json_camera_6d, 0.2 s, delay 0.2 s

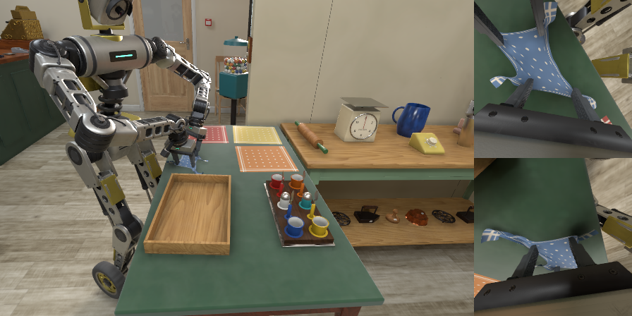R -216 20 1078, 4 69 72, -97 -15 20, 61. L -217 -33 1180, -26 94 22, -74 -34 57, 75. Base. Camera 543, 4 -89 -46
{"right": {"position": [-0.216, 0.020, 1.078], "rotation": [-0.244, 0.708, -0.663, -0.969, -0.148, 0.199], "gripper": 0.061}, "left": {"position": [-0.217, -0.033, 1.180], "rotation": [-0.615, 0.015, -0.789, -0.745, -0.340, 0.574], "gripper": 0.075}, "base": [0.000, 0.000, 0.000]}

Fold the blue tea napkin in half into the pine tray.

{"right": {"position": [-0.215, 0.035, 1.076], "rotation": [-0.254, 0.691, -0.676, -0.966, -0.155, 0.205], "gripper": 0.064}, "left": {"position": [-0.206, -0.028, 1.191], "rotation": [-0.572, 0.045, -0.819, -0.786, -0.315, 0.532], "gripper": 0.078}, "base": [0.000, 0.000, 0.000]}
